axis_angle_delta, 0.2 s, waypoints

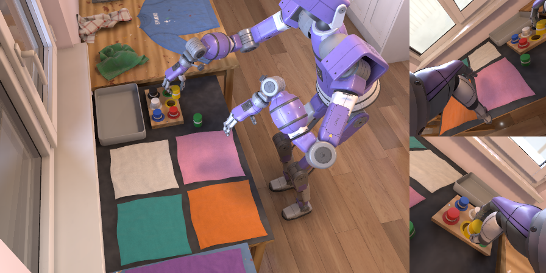R 603 -224 90, -1 0 -100, 100 0 -1, 32, tips 15 23 124, 24 71 125, 6 71 125, -10 43 57. L 427 130 181, 0 0 -100, -100 0 0, 96, tips 15 12 123, 21 -106 124, 4 -106 125, -12 -107 122. Base. Camera 840 1077 1392, -17 -60 -78, -96 28 -1

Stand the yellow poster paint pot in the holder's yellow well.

right position: 2.5 0.2 -1.3; rotation: -0.18 -0.97 -0.19 0.5; gripper: 1.8; thumb: 0.0 0.6 -0.1; index: 0.0 -0.2 -0.1; middle: 0.0 -0.3 -0.1; ring: 0.0 0.0 0.0
left position: 0.0 0.0 0.0
